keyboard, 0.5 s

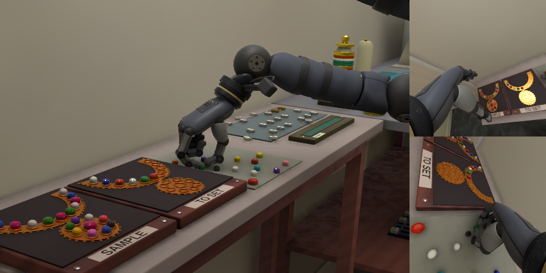R 5 360 1142, 0 100 0, -93 0 -37, 2, tips 18 33 106, 19 58 108, 7 43 72, -10 40 64, -21 39 57. L -75 -6 886, 0 100 0, 95 0 -31, 96, tips 15 12 123, 21 -106 124, 4 -106 125, -13 -107 122, -28 -104 102. Camera 360, 1 25 97, 100 -4 0

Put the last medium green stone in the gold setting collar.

R> a21 r45 s33 e6 x2 thumb 0 -2 2 index -1 1 1 middle 0 0 -4 ring 0 1 -3 little 0 1 -2
